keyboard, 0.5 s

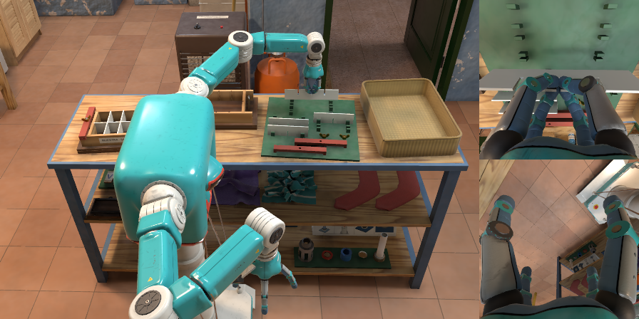R 25 1027 711, 0 100 0, 5 0 100, 126, tips 0 -73 123, 72 0 123, 0 72 123, -72 0 123. L 257 1104 1701, 0 100 1, 79 0 61, 2, tips 0 7 122, 8 0 123, 0 -8 123, -8 0 122. Base. Camera 1240, -2 65 76, 100 4 0

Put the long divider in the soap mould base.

L> a103 r33 w13 q3 x2
